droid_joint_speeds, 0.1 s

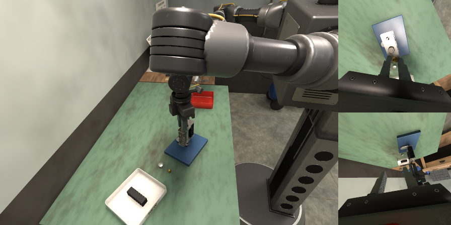R joints 86 35 -91 125 -39 -16 98, 471 -11 236, 23 73 -64, -95 30 0, 45. L joints 109 34 -121 122 -65 3 -143, 448 243 159, 0 0 -100, -67 74 0, 20. Torso joints 764. Camera 299 743 640, 29 -73 -62, -94 -32 -7

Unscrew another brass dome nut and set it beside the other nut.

[0.00, 0.01, 0.00, 0.00, 0.00, 0.01, -0.01, 0.59, -0.03, -0.03, -0.01, 0.01, 0.00, -0.07, 0.02, 1.00, 0.000]
